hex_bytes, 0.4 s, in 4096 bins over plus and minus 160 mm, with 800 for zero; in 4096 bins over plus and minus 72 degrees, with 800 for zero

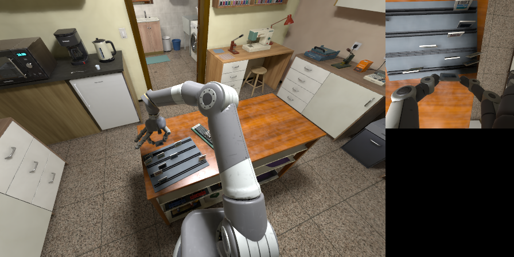R -211 700 555, -2 99 -14, -93 -7 -36, 45, tips 0 -35 176, 30 126 156, 0 33 179, -30 126 156. Camera 832, 0 73 68, 100 0 0

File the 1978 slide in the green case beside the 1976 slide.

7D751E7BE7A27C0B06CD3800800800800800800800800800800800800
